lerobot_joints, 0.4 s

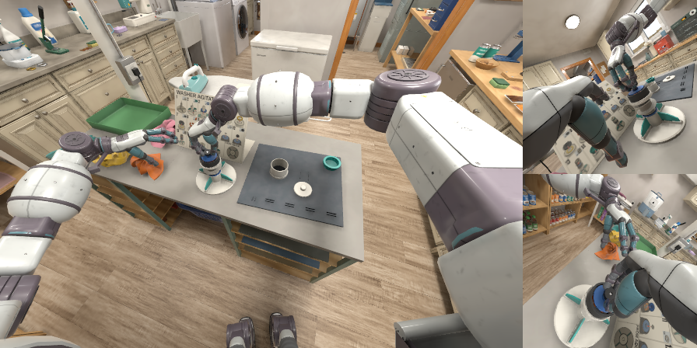R joints 98 22 -98 92 81 -43 4, 684 158 187, 1 0 -100, 37 93 1, 19, tips 17 38 153, 35 76 154, 9 79 154. L joints 40 46 -14 79 117 -69 -75, 716 345 175, 23 -55 -80, -31 74 -60, 119, tips 21 14 152, 30 -130 154, 6 -130 154. Torso joints 533. Base. Head -6 52. Camera 146 -8 702, 61 -7 -79, -11 -99 0
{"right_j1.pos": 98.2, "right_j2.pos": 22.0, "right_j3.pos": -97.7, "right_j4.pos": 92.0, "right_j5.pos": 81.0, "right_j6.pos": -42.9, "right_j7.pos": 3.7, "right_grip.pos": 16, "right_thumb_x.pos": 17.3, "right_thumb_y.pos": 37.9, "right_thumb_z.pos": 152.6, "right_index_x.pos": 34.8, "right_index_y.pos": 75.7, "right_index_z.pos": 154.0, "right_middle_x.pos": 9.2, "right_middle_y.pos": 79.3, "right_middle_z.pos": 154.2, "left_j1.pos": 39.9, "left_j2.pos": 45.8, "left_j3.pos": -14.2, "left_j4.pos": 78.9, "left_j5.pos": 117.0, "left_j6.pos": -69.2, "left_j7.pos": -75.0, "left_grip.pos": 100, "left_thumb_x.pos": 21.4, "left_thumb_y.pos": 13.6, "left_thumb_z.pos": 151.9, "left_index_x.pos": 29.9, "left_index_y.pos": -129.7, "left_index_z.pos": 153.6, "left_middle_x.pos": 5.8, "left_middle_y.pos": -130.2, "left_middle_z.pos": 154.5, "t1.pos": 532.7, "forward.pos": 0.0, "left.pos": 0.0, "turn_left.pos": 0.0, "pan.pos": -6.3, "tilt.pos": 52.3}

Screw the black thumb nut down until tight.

{"right_j1.pos": 95.6, "right_j2.pos": 22.4, "right_j3.pos": -94.3, "right_j4.pos": 94.8, "right_j5.pos": 68.1, "right_j6.pos": -47.7, "right_j7.pos": 20.5, "right_grip.pos": 4, "right_thumb_x.pos": 28.1, "right_thumb_y.pos": 65.8, "right_thumb_z.pos": 142.6, "right_index_x.pos": 31.9, "right_index_y.pos": 64.9, "right_index_z.pos": 150.5, "right_middle_x.pos": 8.4, "right_middle_y.pos": 64.2, "right_middle_z.pos": 148.1, "left_j1.pos": 40.1, "left_j2.pos": 45.8, "left_j3.pos": -14.2, "left_j4.pos": 79.1, "left_j5.pos": 116.9, "left_j6.pos": -69.2, "left_j7.pos": -74.8, "left_grip.pos": 100, "left_thumb_x.pos": 21.4, "left_thumb_y.pos": 13.5, "left_thumb_z.pos": 151.9, "left_index_x.pos": 29.9, "left_index_y.pos": -129.6, "left_index_z.pos": 153.6, "left_middle_x.pos": 5.8, "left_middle_y.pos": -130.1, "left_middle_z.pos": 154.5, "t1.pos": 532.0, "forward.pos": 0.1, "left.pos": 0.1, "turn_left.pos": 0.0, "pan.pos": -6.2, "tilt.pos": 52.3}
